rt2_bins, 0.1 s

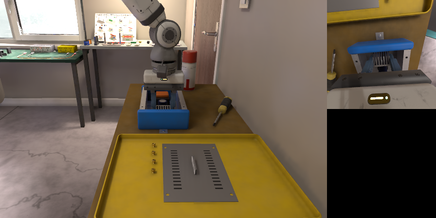R 554 379 40, 0 0 -100, -94 -35 0, 42. Camera 754 -218 332, -29 86 -41, 95 32 2

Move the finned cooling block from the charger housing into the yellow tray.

0 128 128 132 128 128 128 179
